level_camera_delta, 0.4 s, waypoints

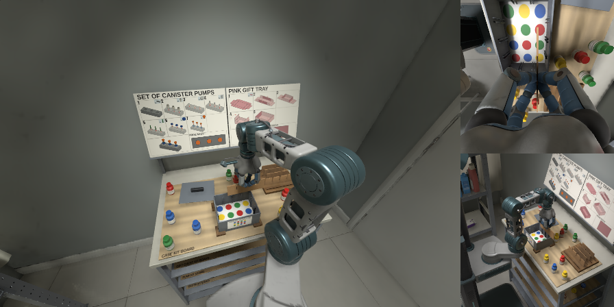R 74 519 476, 4 100 1, 52 -3 85, 4, tips 0 -11 156, 12 0 157, 0 12 157, -12 0 156. Base. Camera 705, 0 60 80, 100 0 0

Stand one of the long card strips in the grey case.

R445512471500500499496t500513492i480500487m500480487r520500487 B500500500
